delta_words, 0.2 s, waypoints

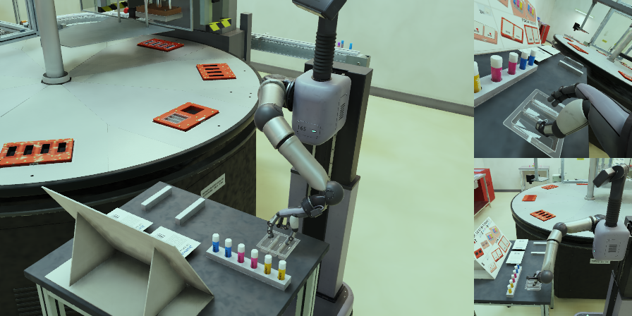R 149 872 1152, -29 89 -34, -85 -8 51, 40, tips 13 13 104, 20 66 106, 6 66 105, -9 34 55. Base. Camera 1791, 1 47 88, 100 -3 0

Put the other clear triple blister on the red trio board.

R left 1 down 17 near 1 tipaway 0 open 1t500500500i500500500m500500500r500500500 B500500500
